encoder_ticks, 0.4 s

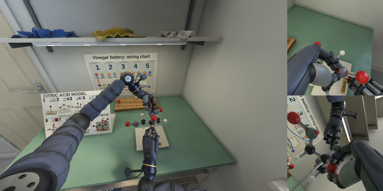R joints 41 7 -98 103 -72 -89 71, 453 110 137, 97 -1 -23, 22 33 92, 20, tips 13 24 124, 24 58 123, 5 60 124, -10 44 55, -22 42 51. L joints 59 40 -36 94 91 -92 33, 518 144 223, -50 -43 -75, -84 45 30, 8, tips 15 -37 124, 24 -59 126, 6 -61 126, -10 -41 63, -22 -39 57. Torso joints 709. Base. Head 22 33. Camera 132 34 591, 78 31 -55, 37 -93 0
2514,2123,930,3217,1224,1038,2855,20,13,24,124,24,58,123,5,60,124,-10,44,55,-22,42,51,2717,2503,1635,3115,3084,1006,2423,8,15,-37,124,24,-59,126,6,-61,126,-10,-41,63,-22,-39,57,709,0,0,2048,2297,2426

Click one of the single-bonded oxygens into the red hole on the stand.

2512,2127,926,3218,1215,1037,2854,5,17,51,116,22,49,119,5,48,118,-10,43,55,-22,42,51,2716,2502,1633,3118,3084,1005,2425,0,16,-44,122,23,-53,124,6,-54,124,-10,-41,62,-21,-39,57,709,0,0,2048,2296,2426
